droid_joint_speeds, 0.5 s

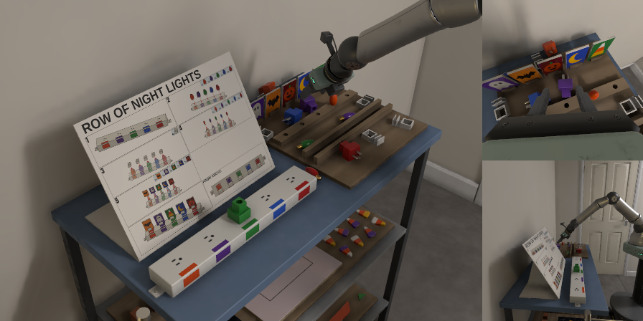R joints 10 46 -13 86 -29 15 53, 705 -278 946, 46 -42 -78, -68 -74 0, 52. Torso joints 539. Base. Camera 493 1015 1703, 24 -76 -61, -95 -30 0

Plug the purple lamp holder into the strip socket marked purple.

[0.02, 0.03, -0.01, -0.02, 0.00, -0.04, 0.00, 0.53, 0.000, 0.000, 0.000, 0.000]
